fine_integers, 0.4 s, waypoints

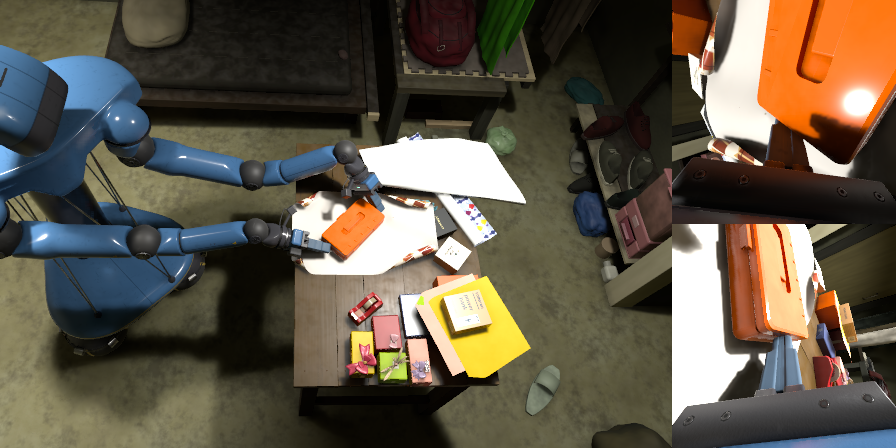R 666 443 34, 71 62 -33, 40 3 92, 0. L 686 672 30, 72 6 -70, -69 -6 -72, 0. Camera 1100 -151 1507, -28 40 -87, 72 69 9
66622,44297,3444,12031,19667,15664,0,68642,67203,3019,-18095,16649,-7025,0

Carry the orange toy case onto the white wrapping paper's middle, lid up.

66292,44902,3210,11961,19800,15759,0,68889,66521,2760,-18130,16671,-7058,7
